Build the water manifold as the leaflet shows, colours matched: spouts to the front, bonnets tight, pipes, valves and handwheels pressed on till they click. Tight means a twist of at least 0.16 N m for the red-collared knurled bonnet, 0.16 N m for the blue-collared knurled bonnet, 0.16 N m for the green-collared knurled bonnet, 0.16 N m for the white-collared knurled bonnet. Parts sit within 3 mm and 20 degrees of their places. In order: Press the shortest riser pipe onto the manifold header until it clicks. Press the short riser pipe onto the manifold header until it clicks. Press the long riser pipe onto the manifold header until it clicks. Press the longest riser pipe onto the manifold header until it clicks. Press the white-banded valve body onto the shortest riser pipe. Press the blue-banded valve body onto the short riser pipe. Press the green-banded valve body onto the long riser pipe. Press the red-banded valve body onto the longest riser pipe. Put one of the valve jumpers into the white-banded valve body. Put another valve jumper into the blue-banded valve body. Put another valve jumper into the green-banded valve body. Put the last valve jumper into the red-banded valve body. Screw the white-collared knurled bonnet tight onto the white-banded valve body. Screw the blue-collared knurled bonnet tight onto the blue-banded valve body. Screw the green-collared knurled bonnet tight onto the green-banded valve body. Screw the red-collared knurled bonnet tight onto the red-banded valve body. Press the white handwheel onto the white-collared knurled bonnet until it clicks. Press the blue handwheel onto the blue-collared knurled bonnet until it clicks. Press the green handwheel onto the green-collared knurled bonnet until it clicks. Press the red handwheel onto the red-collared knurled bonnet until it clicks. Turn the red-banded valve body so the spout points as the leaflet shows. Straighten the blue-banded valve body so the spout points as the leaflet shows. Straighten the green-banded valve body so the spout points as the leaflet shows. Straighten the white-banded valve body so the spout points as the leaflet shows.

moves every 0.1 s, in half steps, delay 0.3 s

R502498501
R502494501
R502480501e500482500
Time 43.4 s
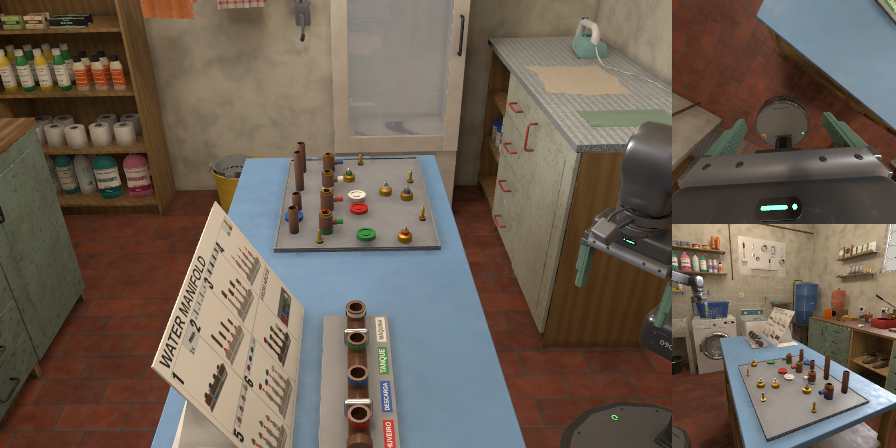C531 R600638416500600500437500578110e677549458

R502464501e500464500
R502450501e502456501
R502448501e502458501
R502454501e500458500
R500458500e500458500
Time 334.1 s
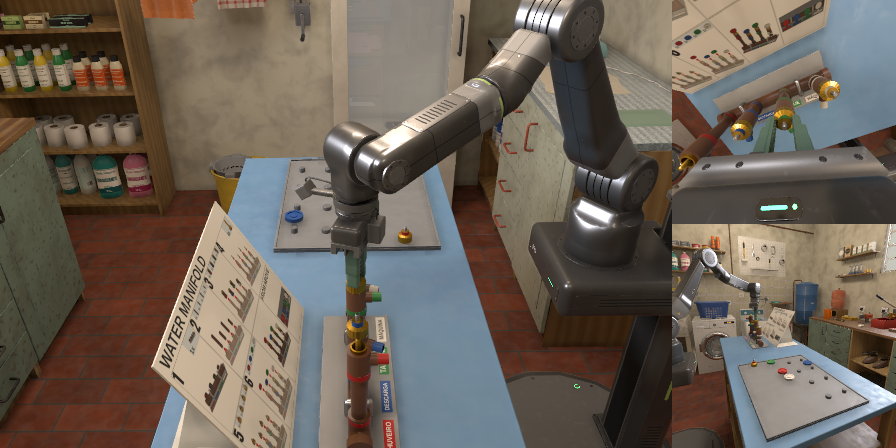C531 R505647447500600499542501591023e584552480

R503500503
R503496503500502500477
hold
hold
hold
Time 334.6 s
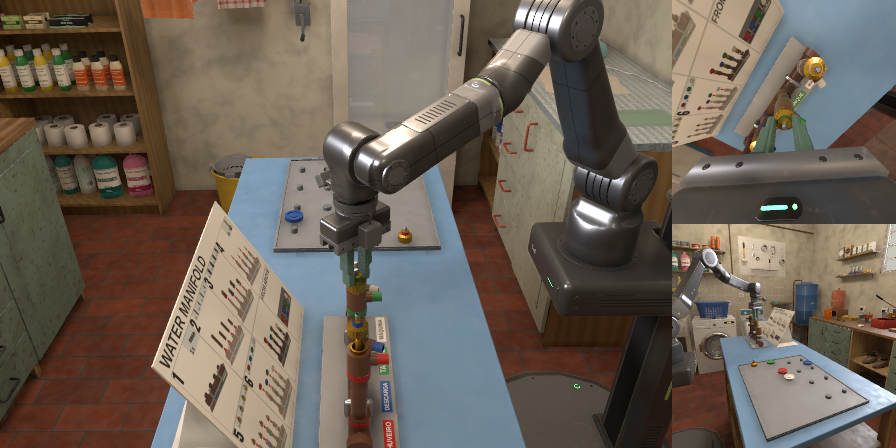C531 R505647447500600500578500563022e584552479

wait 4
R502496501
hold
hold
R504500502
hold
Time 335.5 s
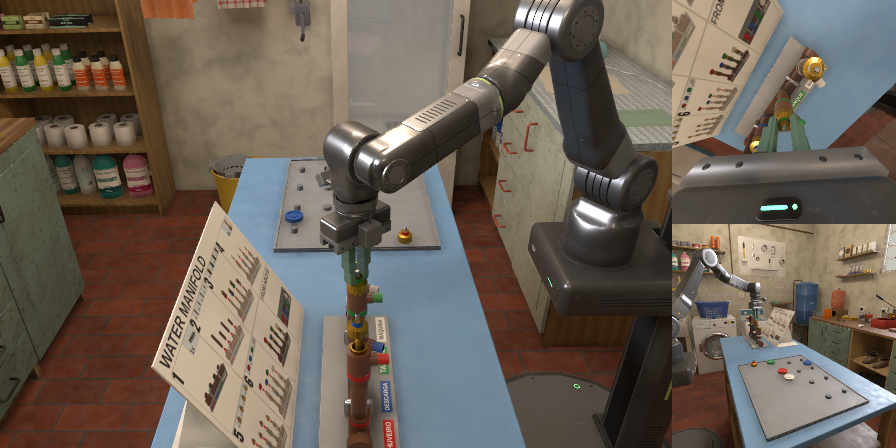C531 R505647447500600500578500562017e584552480

hold
R501510503
R501520503
R501528503
R504534502501508498500
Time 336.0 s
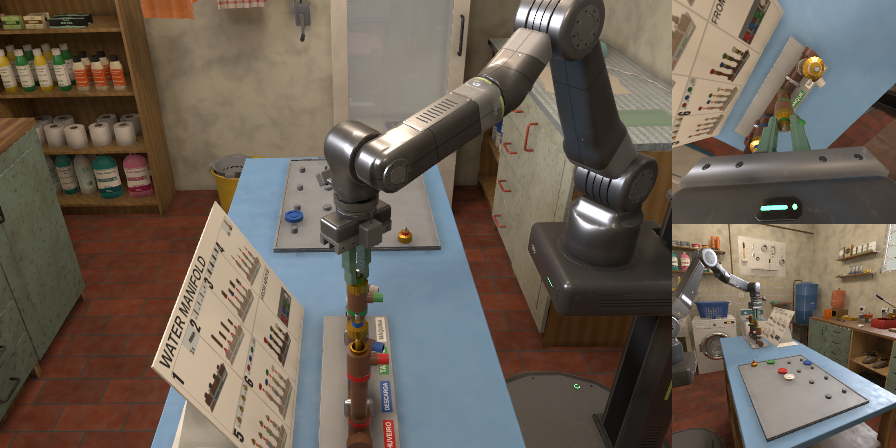C531 R505647447500600500578500562017e584552480

R504534500501546498500
R504534500501586498500
R502534501499606497500
R502534501499604497500
R503534499500566500500
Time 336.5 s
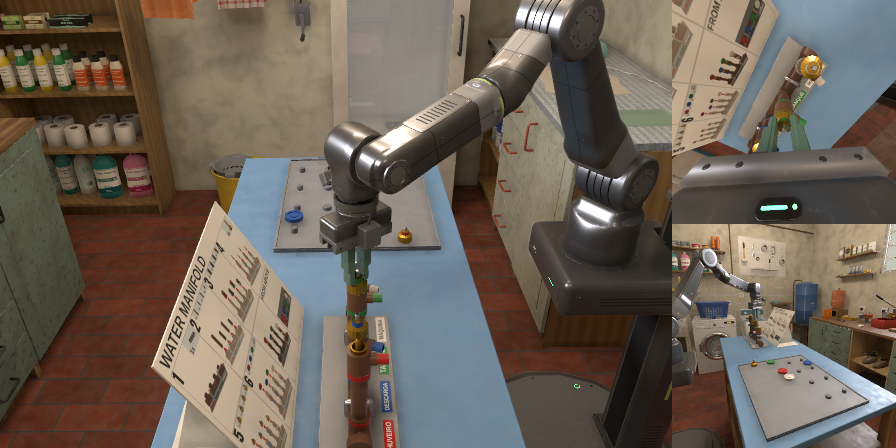C531 R505647447499600500586501551017e584552479

R503534499500526500500
hold
hold
R501528498
R501524498
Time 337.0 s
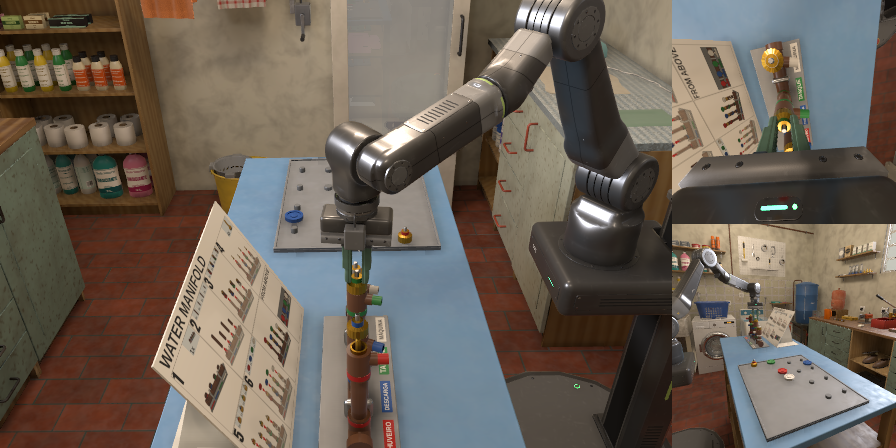C531 R505647447499600500599501486017e584552479

R501518498
R501512498500502500510
R503512499500500500507
R502512501
hold
hold
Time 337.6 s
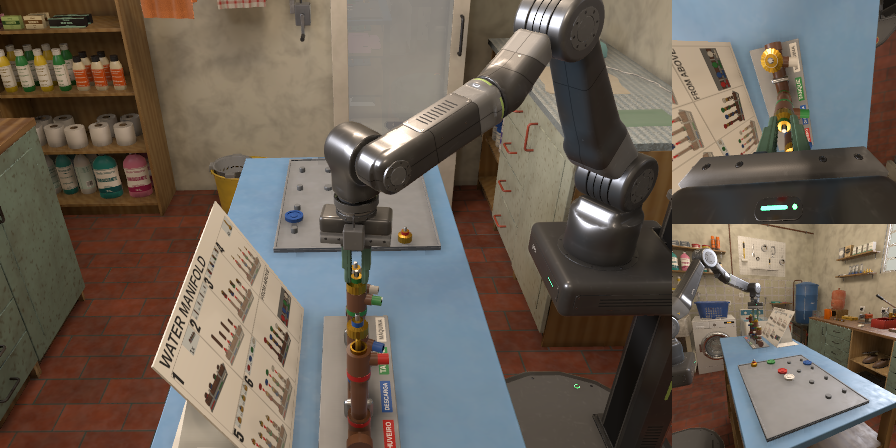C531 R505647447500600500599500485017e584552479

hold
hold
hold
R502480501
R502452501500500500510
R504438506500490500500
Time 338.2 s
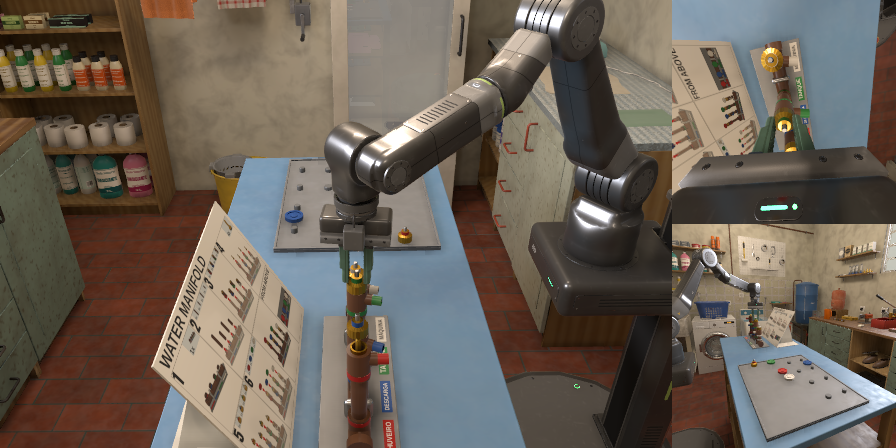C531 R505647447500600500599500486024e584552479

R507448514500478500500
R511460531498470499500
R516472550500466500500
R521488560500464500500
R522506561500464500500
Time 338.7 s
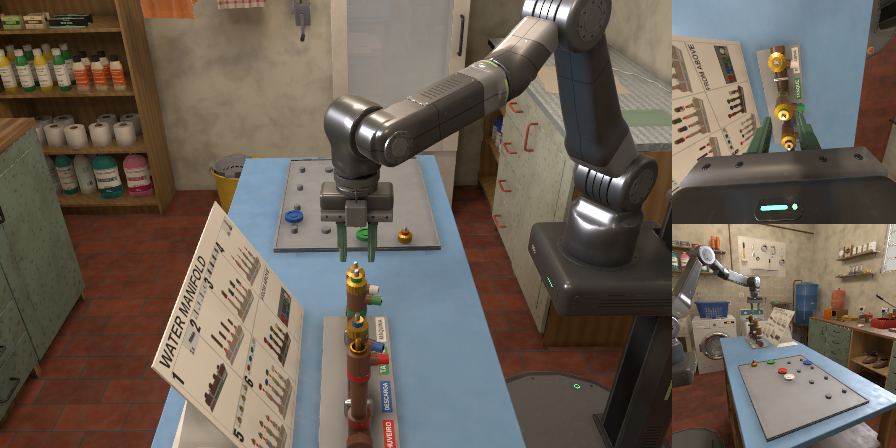C531 R506637448500600500600500493034e587549482

R522518561500464500500
R521524560500464500500
R521526559500462500500
R521526559500462500500
R521526559500464500500
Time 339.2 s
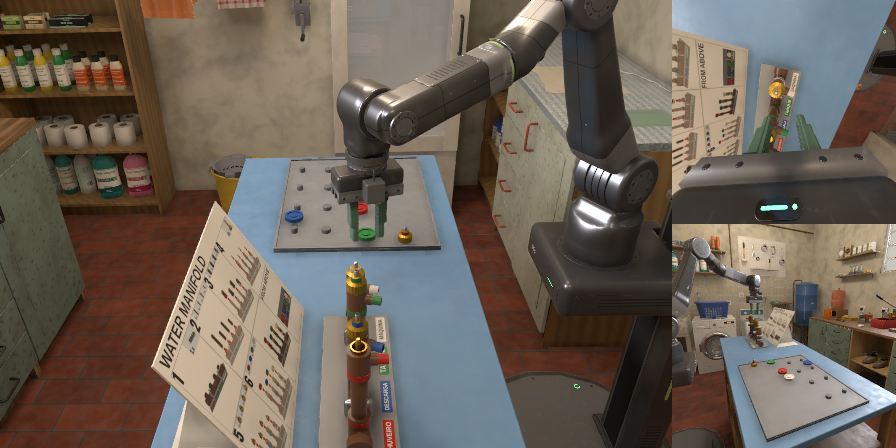C531 R510636462500600500596500526034e592543490

R519526558500464500500
R519526558502464501500
R521526559502464501500
R521528559500464500500
R521526559500464500500
